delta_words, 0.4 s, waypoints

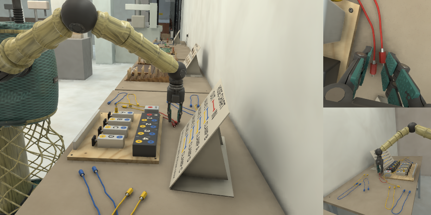R 75 459 1187, 0 100 10, 100 0 -3, 30. Base. Camera 501, 1 33 94, 100 -3 0

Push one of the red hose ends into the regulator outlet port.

R left 1 up 25 tipnear 2 open 22 B500500500
